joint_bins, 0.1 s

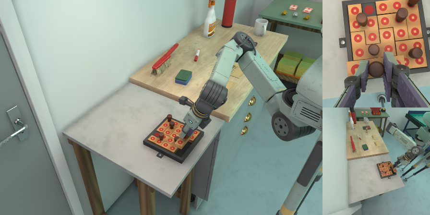R joints 23 110 -69 135 -82 97 110, 511 244 88, 38 3 -93, 7 -100 0, 20. Torso joints 618. Base. Camera 40 833 830, 55 -54 -64, -70 -71 0

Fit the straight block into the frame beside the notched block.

128 128 128 128 128 128 128 0 128 128 128 128
